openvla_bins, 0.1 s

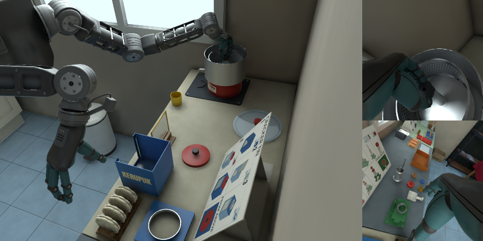R -220 131 667, 19 71 67, -52 66 -54, 96, tips 15 -12 123, 21 106 124, 4 106 125, -13 107 122. L 214 -316 1409, 8 75 66, -63 55 -54, 29, tips 16 -24 124, 23 -69 125, 6 -68 125, -10 -41 60. Camera 920, -7 -74 -67

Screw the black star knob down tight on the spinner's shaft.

128 128 128 128 128 128 255 128 128 128 128 128 128 128 128 128 128 128 128 128 128 128 131 155 152 36 128 127 128 128 128 128 128 128 128 128 128 127
